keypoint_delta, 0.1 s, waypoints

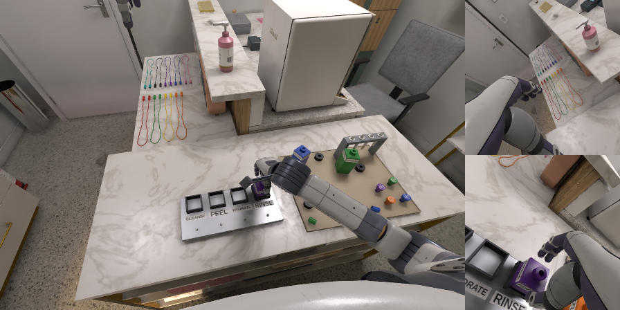R 101 591 368, 1 100 3, -20 -2 98, 57, tips 15 11 124, 24 82 126, 6 82 125, -10 41 58, -22 40 53. L -195 128 465, 0 100 0, 20 0 -98, 96, tips 15 12 123, 21 -106 124, 4 -106 125, -13 -107 122, -28 -104 102. Base. Camera 688, 0 77 63, 100 0 0

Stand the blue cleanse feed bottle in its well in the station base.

R520470520501500495499500505t500498500i500503500m500503500r500499506l501499505 L500500500 B500499500
